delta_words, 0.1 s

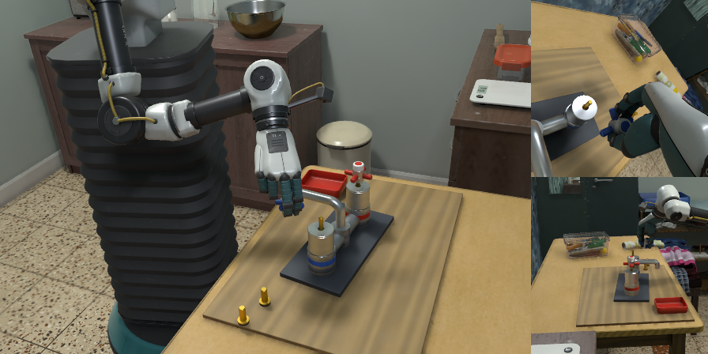R 8 528 812, 0 100 0, 11 0 -99, 18, tips 15 30 124, 23 63 125, 6 63 125, -11 43 56, -22 41 51. Base. Camera 682, -3 50 87, 100 7 0

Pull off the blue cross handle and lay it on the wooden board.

R left 39 down 31 away 13 cw 8 close 15t501510497i500496499m500496499r500500500l501499501 B500500500
